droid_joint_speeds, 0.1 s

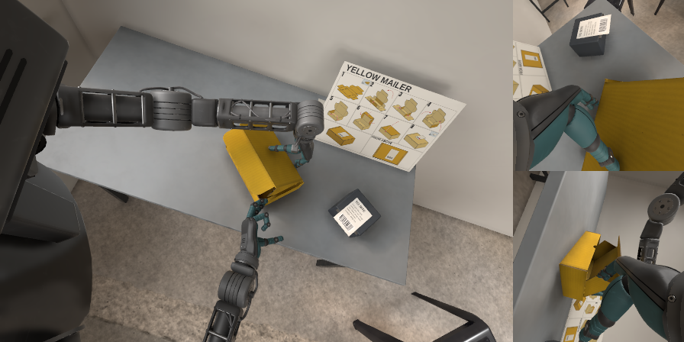R joints 7 48 -41 120 21 -12 -52, 505 -102 115, 93 11 -36, -7 99 12, 96, tips 16 -12 123, 24 103 125, 6 106 125, -10 40 66. L joints 60 0 -38 46 34 -91 -10, 640 77 105, -41 30 -86, -69 52 50, 96, tips 17 15 122, 24 -106 124, 6 -107 126, -10 -40 66. Torso joints 310. Base. Camera 310 -165 913, 25 26 -93, 91 -38 14

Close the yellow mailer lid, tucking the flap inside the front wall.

[0.61, 0.26, -0.31, 0.31, 1.30, -0.87, -0.03, 0.00, 0.000, 0.000, 0.000, 0.000, 0.000, 0.000, 0.000, 0.000, 0.000, 0.000, 0.000, 0.000, -0.01, 0.01, 0.00, 0.01, 0.00, 0.00, 0.00, 0.05, -0.013, -0.005, -0.002, 0.000, 0.000, 0.000, 0.000, 0.000, 0.000, 0.000, 0.000, 0.000, 0.002, 0.000, 0.000, 0.00]
